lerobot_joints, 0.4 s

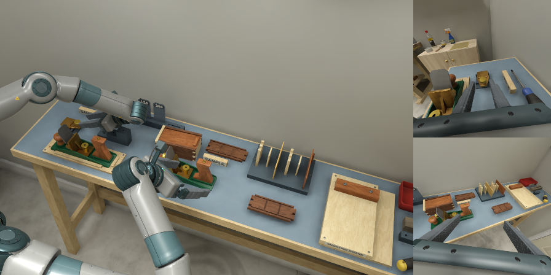R joints 57 66 -27 138 -123 104 61, 565 -416 236, 73 -15 -67, -21 -98 0, 128. L joints 99 -11 -142 52 -71 114 153, 651 162 63, -26 85 -46, 96 29 -1, 42. Torso joints 671. Base. Camera -42 -871 1200, 58 38 -72, 59 -81 4
{"right_j1.pos": 57.3, "right_j2.pos": 66.3, "right_j3.pos": -26.7, "right_j4.pos": 137.8, "right_j5.pos": -122.6, "right_j6.pos": 104.3, "right_j7.pos": 60.8, "right_grip.pos": 100, "left_j1.pos": 99.2, "left_j2.pos": -11.0, "left_j3.pos": -142.3, "left_j4.pos": 52.1, "left_j5.pos": -71.0, "left_j6.pos": 113.8, "left_j7.pos": 153.1, "left_grip.pos": 32, "t1.pos": 670.9, "forward.pos": 0.0, "left.pos": 0.0, "turn_left.pos": 0.0}

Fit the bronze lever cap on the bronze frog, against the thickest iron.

{"right_j1.pos": 57.2, "right_j2.pos": 66.4, "right_j3.pos": -26.6, "right_j4.pos": 137.8, "right_j5.pos": -122.6, "right_j6.pos": 104.1, "right_j7.pos": 60.8, "right_grip.pos": 100, "left_j1.pos": 98.1, "left_j2.pos": -10.8, "left_j3.pos": -141.5, "left_j4.pos": 52.4, "left_j5.pos": -73.6, "left_j6.pos": 114.8, "left_j7.pos": 154.0, "left_grip.pos": 32, "t1.pos": 671.1, "forward.pos": 0.0, "left.pos": -0.1, "turn_left.pos": 0.0}
